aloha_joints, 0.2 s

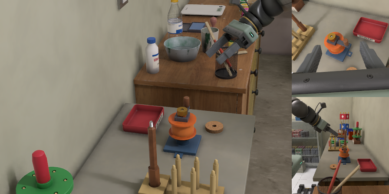R joints 34 -7 0 125 63 59 86, 457 -74 1013, 66 48 -58, 51 -85 -13, 70. Torso joints 345. Camera 293 1104 1518, 27 -84 -47, -96 -28 -5
[0.591, -0.125, 0.002, 2.180, 1.103, 1.028, 1.493, 0.64, 0.345]

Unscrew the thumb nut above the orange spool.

[0.564, -0.125, 0.063, 2.134, 0.976, 0.965, 1.634, 0.42, 0.345]
